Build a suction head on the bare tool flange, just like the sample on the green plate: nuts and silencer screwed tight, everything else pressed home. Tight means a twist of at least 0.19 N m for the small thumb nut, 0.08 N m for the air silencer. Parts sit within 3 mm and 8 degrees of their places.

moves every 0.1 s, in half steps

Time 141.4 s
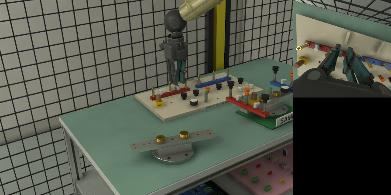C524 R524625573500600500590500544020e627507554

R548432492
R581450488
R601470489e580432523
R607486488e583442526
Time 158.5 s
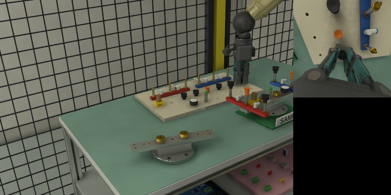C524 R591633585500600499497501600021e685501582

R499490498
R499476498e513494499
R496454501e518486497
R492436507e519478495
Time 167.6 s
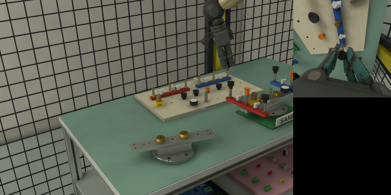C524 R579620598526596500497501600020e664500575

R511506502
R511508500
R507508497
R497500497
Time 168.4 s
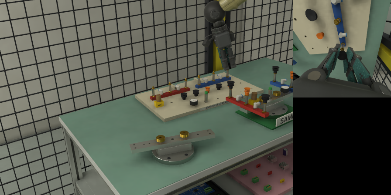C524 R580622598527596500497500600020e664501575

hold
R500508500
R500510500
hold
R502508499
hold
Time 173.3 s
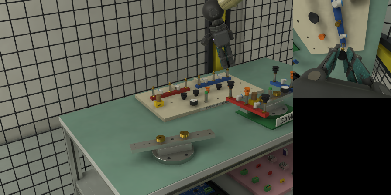C524 R579620598528596501497500600020e662499574

hold
R500506496
R499508496
hold
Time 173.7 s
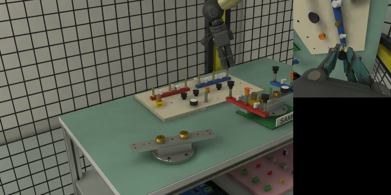C524 R579620598528596501497500600020e662499573

R497506497
R495506498
R496506500
hold
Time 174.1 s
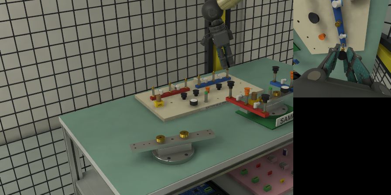C524 R579620598528596501497500600020e661499573

R494506502
R495506504
R499506503
hold
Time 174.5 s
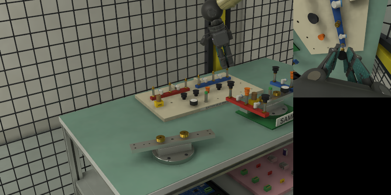C524 R578620598528596501497500600020e661500573

R503506501
R504506500
R506506500
R507506502
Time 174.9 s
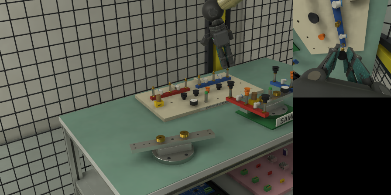C524 R579620598528596501497500600020e662499573

R507506502
R507506502
R506508498
R505506496
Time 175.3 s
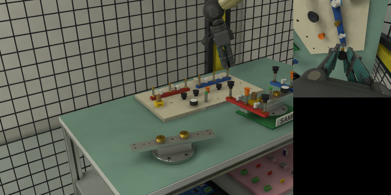C524 R580620598527596501497500600020e662499574

R505506496
R504508494
R500508496
R499508496
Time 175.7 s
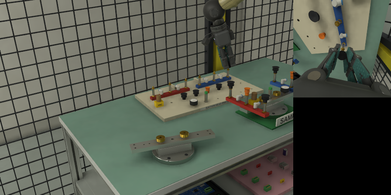C524 R580620598528596501497500600020e662499573

R496506495
R495506493
R494506496
R492506497
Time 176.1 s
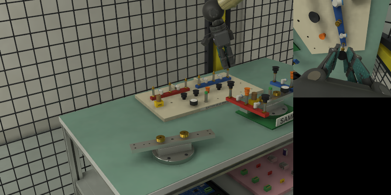C524 R579620597528596501497500600020e661499573

R492506495
R491506493
R490506495
R492506497
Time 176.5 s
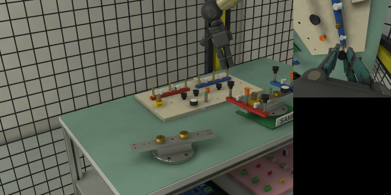C524 R578620597528596501497500600020e660499573

R501504502
R504502499
R504504499
R502506499
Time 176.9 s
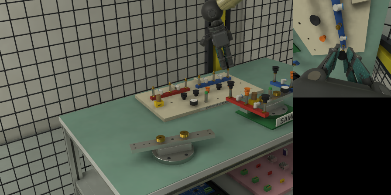C524 R578620597528596501497500600020e660499573

R500506500
R502508499
R502508499
R502510499
R502508499
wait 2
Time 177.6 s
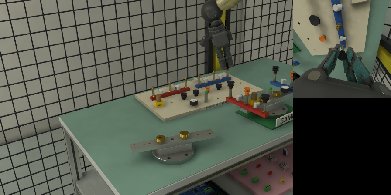C524 R578620597528596501497500600020e660499573

hold
R500506500
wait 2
R501506502
hold
R500506504
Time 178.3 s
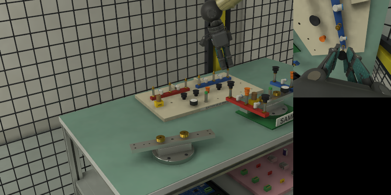C524 R577620597528596501497500600020e660499573

hold
R500506506
R502506506
R503506503
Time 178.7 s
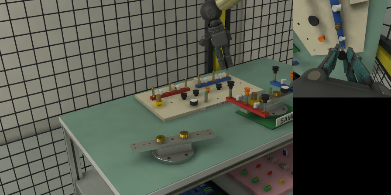C524 R577620598528596501497500600020e660500573

R502506499
hold
R502506499
hold
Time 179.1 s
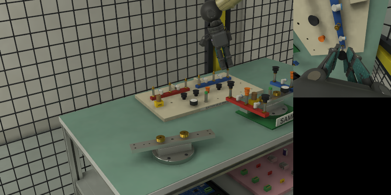C524 R577620598528596501497500600020e660500573

R500506500
R500506500499502498500
R500508500
hold
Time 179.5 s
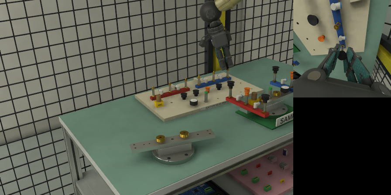C524 R578621598529596500498500600020e659500572

R501504497
hold
hold
R500504500
R500506500
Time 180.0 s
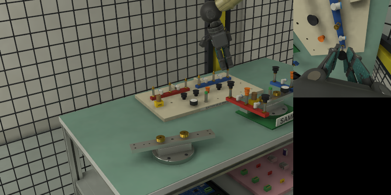C524 R578621598529596500498500600020e659500572

hold
R500508500
hold
hold
R499506498
hold
R497506499
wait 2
R498504501
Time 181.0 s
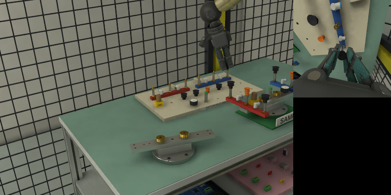C524 R578621598529596500498500600020e658500572

hold
hold
R501506497
hold
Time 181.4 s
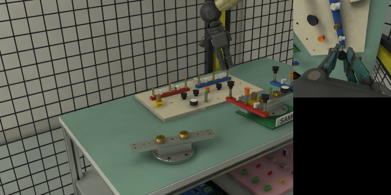C524 R578621598529596500498500600020e659500572

R500504496
R499504498
hold
R500506500500498500500
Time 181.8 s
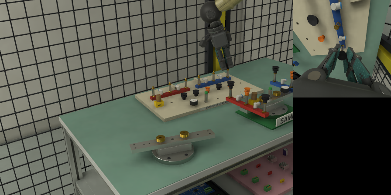C524 R578621598529596500498500600020e659500572

hold
hold
R499506498
R499506496
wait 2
R496504495
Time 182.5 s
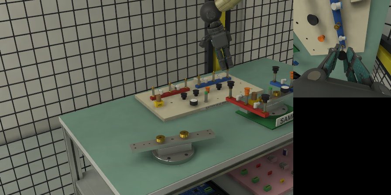C524 R578621597529596501497500600020e658500572

R494504496
R493506498
hold
R493504498
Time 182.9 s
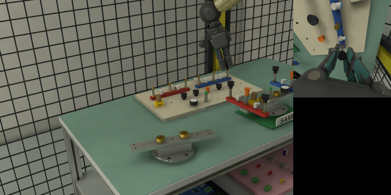C524 R577621598530595501497500600020e658500572

R492504501
hold
R496504500
hold
R497504499
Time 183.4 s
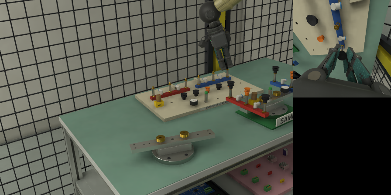C524 R577621598530595501497500600020e657500572

R499504498
R502504499
R503504497
R504504499
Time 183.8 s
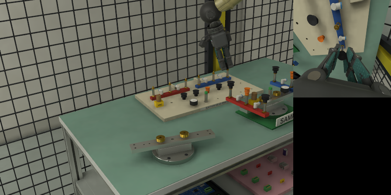C524 R577621598529596501497500600020e658500572

R506504498
R506506500
hold
R506506500
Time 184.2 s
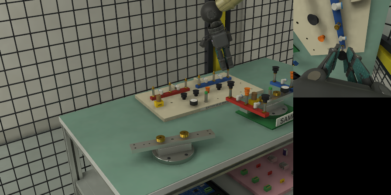C524 R578621597529596501497500600020e659499572

R506506498
R504506499
R503506497
R501506497
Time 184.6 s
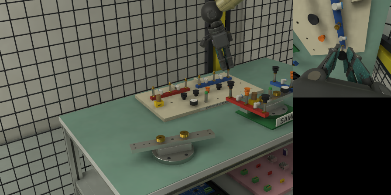C524 R578621597529596501497500600020e659499572

R500506496
R499508496
R497506497
R494506496
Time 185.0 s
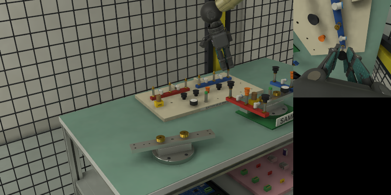C524 R578621597529596501497500600020e658499572

R492506497
hold
R498506501
R500504500
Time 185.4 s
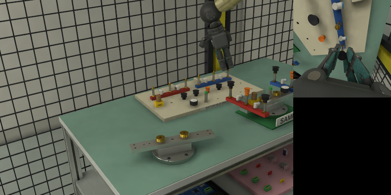C524 R578621597530595501497500600020e658499572

hold
hold
hold
R496506500
R494506502
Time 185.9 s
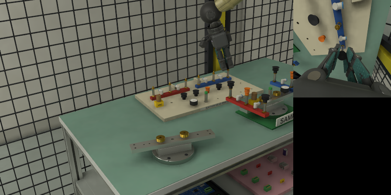C524 R578621597530595501497500600020e658499572

R490504502
R490506502
R490506502
R492504501
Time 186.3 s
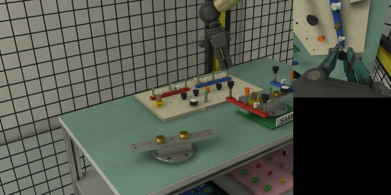C524 R577621598530595501497500600020e657500572

R496504500
R500504500
R502504499499498503500
R504504500
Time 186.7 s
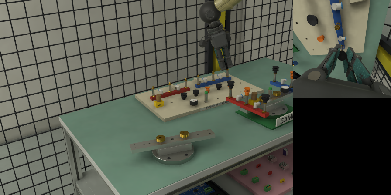C524 R577621598529596501496500600020e658500572

hold
R503504501
R503506501
R505506502
R503506503
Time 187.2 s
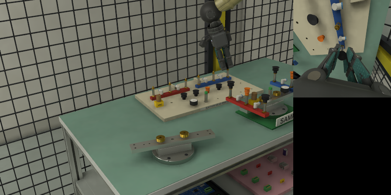C524 R578621598529596500496501600020e658500572

hold
R501506504
R502506506
R504506505
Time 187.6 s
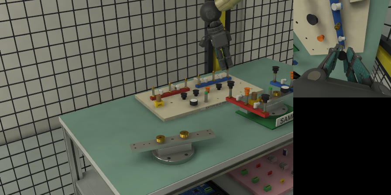C524 R577621598529596500496501600020e658500572

R506506504
R508506503
R510506505
R512506504
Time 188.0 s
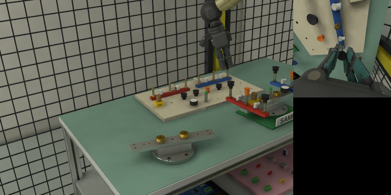C524 R578621598528596500496501600020e659499572

hold
hold
hold
R508508505
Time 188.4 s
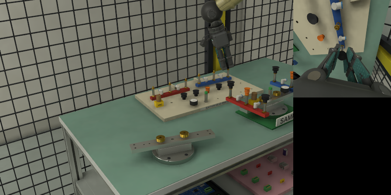C524 R578621598528596500496501600020e659499572

hold
hold
R507508506502502499500
R506512504
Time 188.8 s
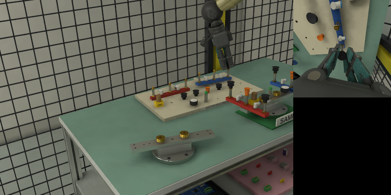C524 R578621599528596500497501600020e660499573

R506516504
R506520504
hold
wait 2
R506524504
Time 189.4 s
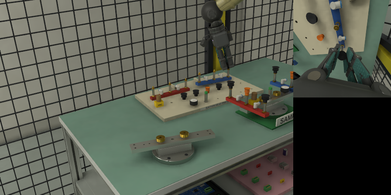C524 R578621598528596500497500600020e659499572

R506526504
hold
hold
hold
R506516504
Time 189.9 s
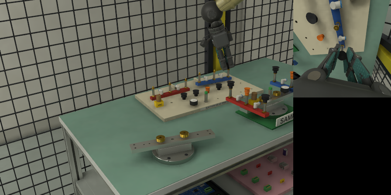C524 R579621598529596500497500600020e659499572

R506510504501500502500
R506508504501500508500
R508506505501500514500
R510506505501500523500
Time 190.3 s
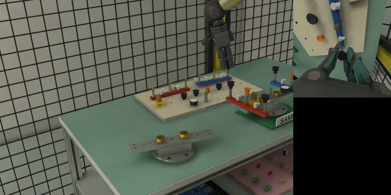C524 R579621598522598501497500600020e663498574

R510506505501500530500
R512504504500500532500e584498528
R511504502500500532500e584506528
R510502503500500528500
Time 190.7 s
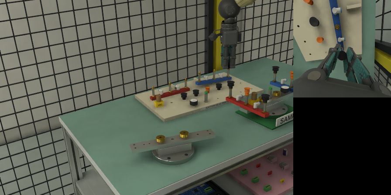C524 R580621599498600500497500600020e680497579

R507498502500500522500
R503490501501500513500
R500482500500500504500
R499482498
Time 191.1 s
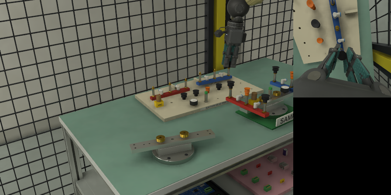C524 R581620599488599500497500600020e688497581

hold
hold
hold
R499498496503500501500
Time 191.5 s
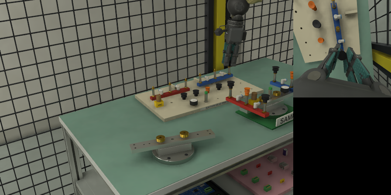C524 R581618599488599499497500600020e688497581

R495496493504502500500
R494496490506502500500
R494498490
hold
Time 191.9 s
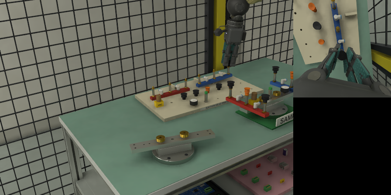C524 R580618597488599503498497600020e686494579

hold
hold
hold
R499498498
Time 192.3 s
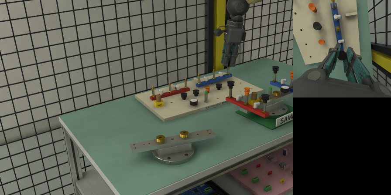C524 R580618597488599503498497600020e686494579

hold
hold
hold
R500500500499500503500
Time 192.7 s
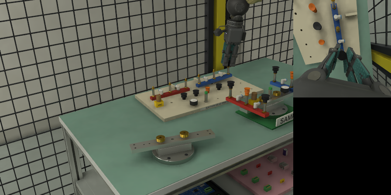C524 R580618597488599503498497600020e686494579

R500502500498500507500
R500504500497498508500
R500504500497498508500
R500504500
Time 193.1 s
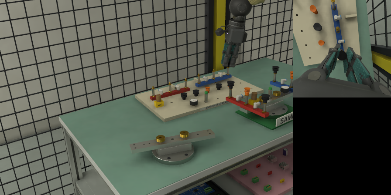C524 R580619598482598500498499600020e690496581

hold
hold
hold
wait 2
R499500498499500498500
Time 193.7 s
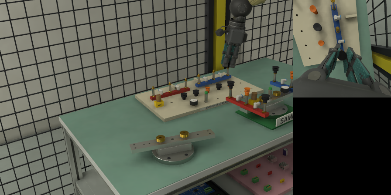C524 R580619598482598500497499600020e690497581

R501502497499500496500
R501506497498500494500
R500508500500500494500
R500508500500500494500
